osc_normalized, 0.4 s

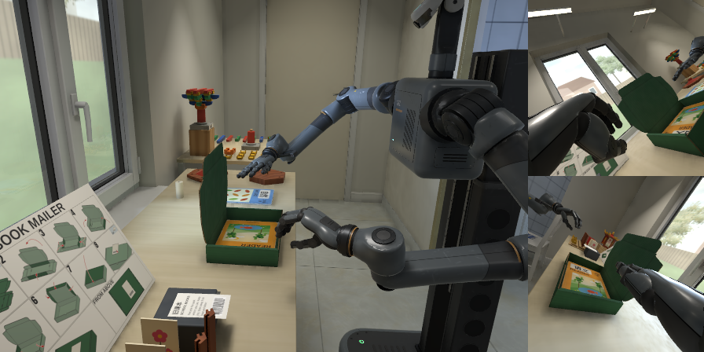R 546 -269 811, 11 43 -90, 48 77 42, 28, tips 57 103 74, 33 142 96, 6 152 102, -21 141 101. L 440 268 869, 65 -40 -64, -54 34 -77, 20, tips 17 -29 123, 25 -65 125, 6 -65 124, -14 -65 121. Base. Camera 467 1025 1242, 5 -96 -29, -100 -6 1

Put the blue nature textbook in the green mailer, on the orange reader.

[0.056, -0.281, -0.096, -0.132, 0.120, -0.420, 0.42, 0.000, 0.000, 0.000, 0.000, 0.000, 0.000, 0.000, 0.000, 0.000, 0.000, 0.000, 0.000, 0.000, 0.000, 0.000, 0.000, 0.000, 0.000, 0.57, 0.000, 0.000, 0.000, 0.000, 0.000, 0.000, 0.000, 0.000, 0.000, 0.000, 0.000, 0.000, 0.000, 0.000, 0.000]
